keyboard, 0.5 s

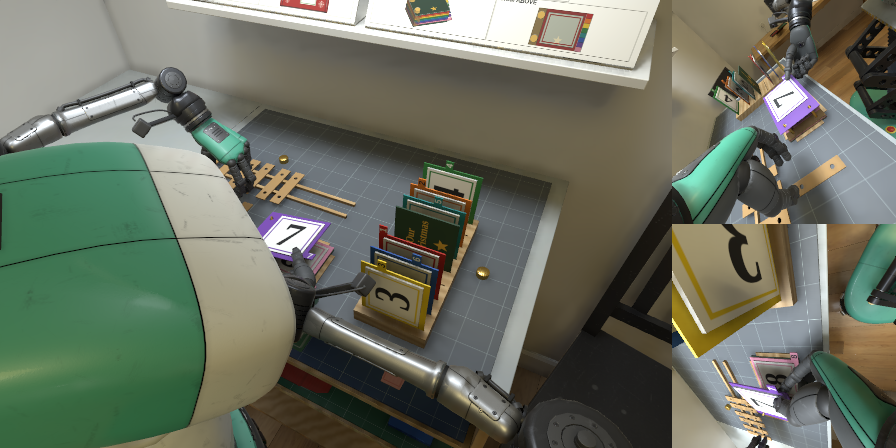R -99 586 499, -20 8 98, 10 99 -6, 0, tips 15 39 124, 16 54 125, 7 45 63, -10 43 56, -22 41 51. L -246 581 692, 0 100 0, -88 0 48, 34, tips 15 -22 124, 24 -71 125, 6 -71 125, -10 -41 66, -22 -39 59. Base. Camera 667, -4 71 70, 100 6 0

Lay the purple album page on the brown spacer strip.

R> f5 l1 L> a1
